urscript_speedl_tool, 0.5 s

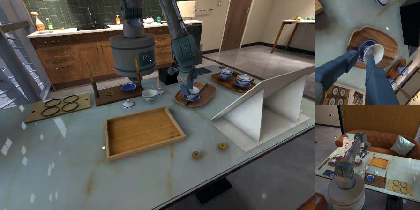R 150 345 652, 23 87 43, 43 -49 76, 25. Base. Camera 1187, -2 56 83, 100 3 0

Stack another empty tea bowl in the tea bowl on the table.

speedl(in_tool([-0.002, -0.001, 0.026, 0.00, 0.00, 0.00]), a=5)
rq_move(185)
set_base([0.000, 0.000, 0.000])
